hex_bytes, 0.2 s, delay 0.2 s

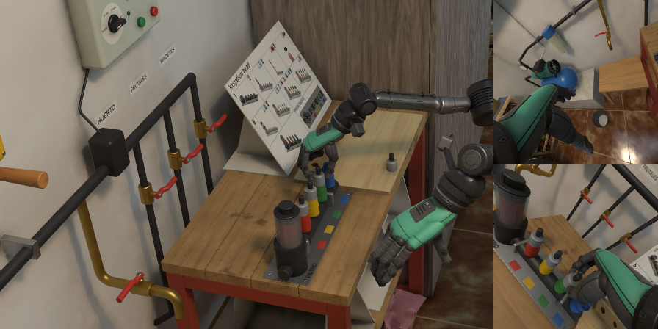R 52 1095 1631, -6 100 -2, -100 -6 4, 22, tips 15 27 124, 24 65 126, 5 62 126, -10 43 56, -22 42 51. L 177 895 1040, 0 100 0, 99 0 15, 96, tips 15 12 123, 21 -106 124, 4 -106 125, -13 -107 122, -28 -104 102. Base. Camera 1970, -6 54 84, 99 11 0

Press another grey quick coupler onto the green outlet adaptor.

7BC7B96E17F87FF81DA287FE7A680B80486A7FF80087B8028017EA8337F77F181F800800800800800800000800800800800800800800800800800800800800800800800800800
